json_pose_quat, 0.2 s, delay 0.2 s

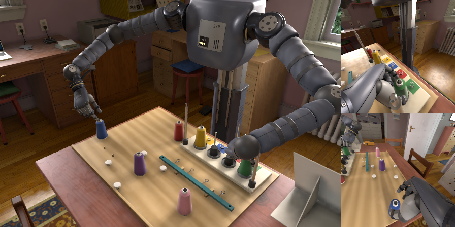R 511 -316 137, -34 37 -86, 73 69 0, 33, tips 15 14 124, 16 79 126, 6 43 74, -10 40 66, -21 39 60. L 313 315 110, -45 21 -87, 44 90 -1, 33, tips 15 -14 124, 15 -79 126, 7 -43 74, -10 -40 66, -21 -39 60. Base. Camera 1048 582 746, -65 -56 -52, -65 76 -1
{"right": {"position": [0.511, -0.316, 0.137], "rotation": [0.239, -0.381, -0.887, -0.105], "gripper": 0.033, "thumb": [0.015, 0.014, 0.124], "index": [0.016, 0.079, 0.126], "middle": [0.006, 0.043, 0.074], "ring": [-0.010, 0.040, 0.066], "little": [-0.021, 0.039, 0.060]}, "left": {"position": [0.313, 0.315, 0.110], "rotation": [0.250, -0.222, -0.941, -0.052], "gripper": 0.033, "thumb": [0.015, -0.014, 0.124], "index": [0.015, -0.079, 0.126], "middle": [0.007, -0.043, 0.074], "ring": [-0.010, -0.040, 0.066], "little": [-0.021, -0.039, 0.060]}, "base": [0.000, 0.000, 0.000]}

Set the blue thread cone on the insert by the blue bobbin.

{"right": {"position": [0.511, -0.315, 0.110], "rotation": [0.237, -0.381, -0.888, -0.104], "thumb": [0.015, 0.013, 0.124], "index": [0.016, 0.080, 0.126], "middle": [0.006, 0.044, 0.073]}, "left": {"position": [0.314, 0.315, 0.110], "index": [0.015, -0.080, 0.126], "little": [-0.021, -0.039, 0.059]}}
